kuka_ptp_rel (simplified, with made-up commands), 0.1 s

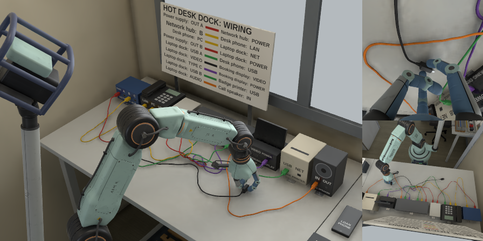R joints 26 15 93 12 54 -33, 494 -211 22, 12 0 -99, 99 3 12, 28, tips 0 29 102, 15 9 147, -17 10 147. Torso joints 41. Base. Camera -504 -883 1179, 59 56 -58, 65 -76 -7

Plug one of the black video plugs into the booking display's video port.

GRIP(24.4)
SET_index({index_x -3.0, index_y -1.9, index_z 0.0})
SET_middle({middle_x 4.4, middle_y -2.7, middle_z 0.0})
